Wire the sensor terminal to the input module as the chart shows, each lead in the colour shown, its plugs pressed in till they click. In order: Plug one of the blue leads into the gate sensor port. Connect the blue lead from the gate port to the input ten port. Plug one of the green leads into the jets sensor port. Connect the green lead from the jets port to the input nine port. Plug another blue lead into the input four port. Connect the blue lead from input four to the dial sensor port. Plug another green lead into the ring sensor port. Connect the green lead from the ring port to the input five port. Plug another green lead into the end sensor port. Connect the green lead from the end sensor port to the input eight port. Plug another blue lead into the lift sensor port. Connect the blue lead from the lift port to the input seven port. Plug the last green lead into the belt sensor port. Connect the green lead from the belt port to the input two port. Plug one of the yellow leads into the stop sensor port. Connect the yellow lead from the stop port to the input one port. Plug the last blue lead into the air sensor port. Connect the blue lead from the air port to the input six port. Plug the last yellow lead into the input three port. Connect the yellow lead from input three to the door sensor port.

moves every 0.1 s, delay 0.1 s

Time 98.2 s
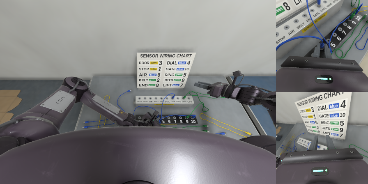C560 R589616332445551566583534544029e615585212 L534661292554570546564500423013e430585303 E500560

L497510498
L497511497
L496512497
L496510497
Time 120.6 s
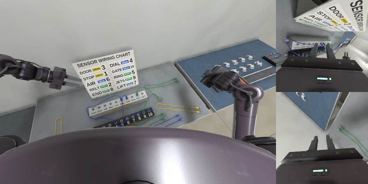C560 R607615351528564572438569463029e594612232 L411616333566572521554435554028e368548243 E500560

R494511513502522514500
R493512512503522513500
R493513512504523512500
R494515512505523512500
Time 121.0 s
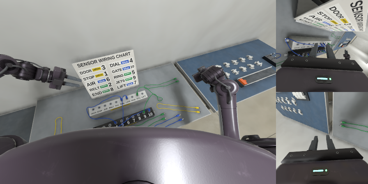C560 R604620356537567564419557487029e594612237 L411616333566572521554435554028e368548243 E500560

R495516513506523512500
R494517513506523511500
R494517513506523511500
R494519513507523510500
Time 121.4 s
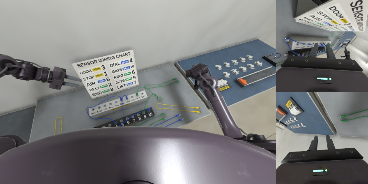C560 R601627362546570555412541522029e601607246 L411616333566572521554435554028e368548243 E500560

R493520513508523509500
R494521513508523508500
R493523513508523508500
R493525513509523508500
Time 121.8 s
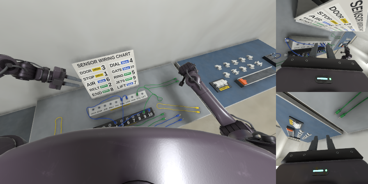C560 R597638369556571543424523561029e601603262 L411616333566572521554435554028e368548243 E500560

R493528513509524507500
R492531514510524506500
R492533514510522505500
R493534512508517504500
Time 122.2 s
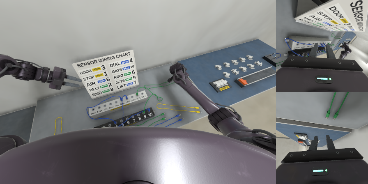C560 R595650375562571533447508585029e594602272 L411616333566572521554435554028e368548243 E500560

R495531509506511502500
R498519503503505501500
R500506499501501501500
hold
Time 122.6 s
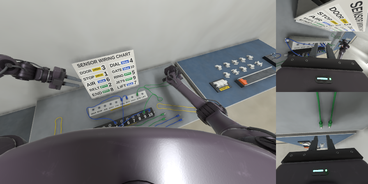C560 R593661379565571528460500592029e584603279 L411616333566572521554435554028e368548242 E500560

hold
hold
hold
R501500500
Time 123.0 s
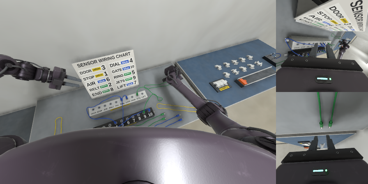C560 R593661379565571528460500592029e583603280 L411616333566572521554435554028e368548242 E500560

R502500500
R502500499
hold
hold
hold
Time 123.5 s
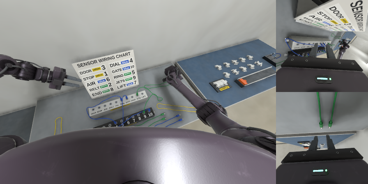C560 R593662379565571528460500592029e583604279 L411616333566572521554435554028e368548242 E500560

R501511499500502500496
R500523499500503500500
R499524499500502500500
R500519499
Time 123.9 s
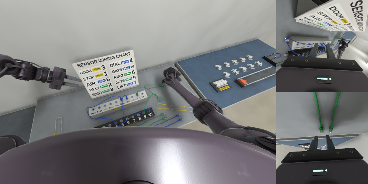C560 R593669379566571526463500593025e578604281 L411616333566572521554435554028e368548242 E500560

R501513498
R501508498
R501505498
hold
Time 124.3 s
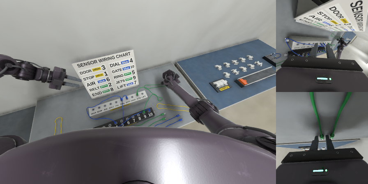C560 R593674379566571526463500593025e576605282 L411616333566572521554435554028e368548242 E500560

hold
R501500499500500500476
hold
hold
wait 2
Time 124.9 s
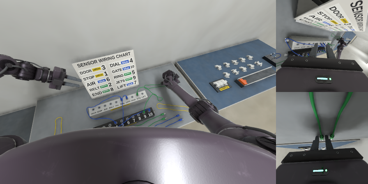C560 R593674379566570526463500593013e575605282 L411616333566572521554435554028e368548243 E500560

hold
hold
hold
hold
hold
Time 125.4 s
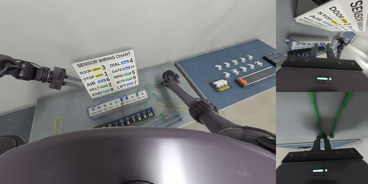C560 R593674379566570526463500593013e576605282 L411616333566572521554435554028e368548242 E500560

R501500499e491501502
R501491499e495501501
R501476498e507499498
R501461498499498500500
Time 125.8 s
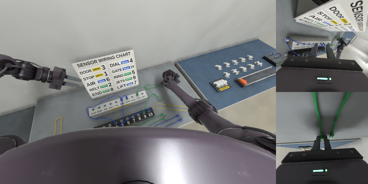C560 R593669379566571526463500593013e577605281 L411616333566572521554435554028e368548242 E500560

R500451497497495500500
R499448496493490499500
R497451496489483497500
R495459495487479496500
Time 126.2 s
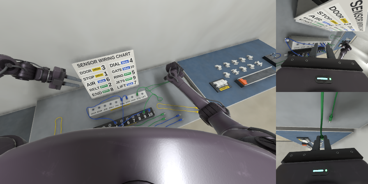C560 R592650378563572529452508587013e585603279 L411616333566572521554435554028e368548242 E500560

R494467494486478496500
R493474494486478496500
R492478494487478496500
R491481493488478496500
